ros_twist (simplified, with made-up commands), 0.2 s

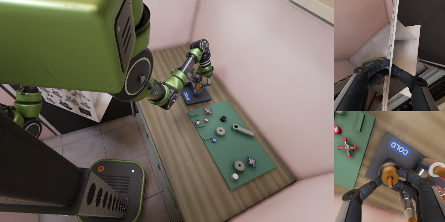R 526 -552 965, 0 0 -100, 57 82 0, 23, tips 0 -20 144, 12 23 146, -12 17 145. L 406 223 1072, -4 29 -96, 94 -32 -13, 0, tips 0 7 144, 12 -6 146, -12 -7 146. Base. Camera -175 -321 1671, 56 -4 -82, 5 -100 8

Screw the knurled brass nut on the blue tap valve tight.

right_twist: {linear: {x: -0.003, y: 0.001, z: -0.001}, angular: {x: -0.02, y: 0.04, z: -0.36}}
right_gripper: {position: 0.006}
right_thumb: {thumb_x: 0.000, thumb_y: 0.000, thumb_z: 0.000}
right_index: {index_x: 0.000, index_y: 0.000, index_z: 0.000}
right_middle: {middle_x: 0.000, middle_y: 0.000, middle_z: 0.000}
left_twist: {linear: {x: 0.000, y: 0.000, z: 0.000}, angular: {x: 0.00, y: 0.00, z: 0.00}}
left_gripper: {position: 0.000}
left_thumb: {thumb_x: 0.000, thumb_y: 0.000, thumb_z: 0.000}
left_index: {index_x: 0.000, index_y: 0.000, index_z: 0.000}
left_middle: {middle_x: 0.000, middle_y: 0.000, middle_z: 0.000}
cmd_vel: {linear: {x: 0.000, y: 0.000}, angular: {z: 0.00}}
